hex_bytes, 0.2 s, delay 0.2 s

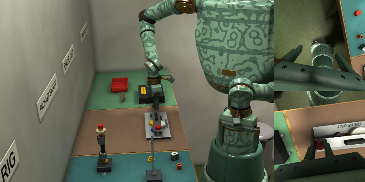R 55 748 1638, 3 100 -1, 12 -2 -99, 26. L 325 683 1122, 0 100 0, -82 0 57, 110. Base. Camera 808, -2 38 93, 100 6 0

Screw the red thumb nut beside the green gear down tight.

80980880C805805DBAFFF8008008008008008000008037FD801
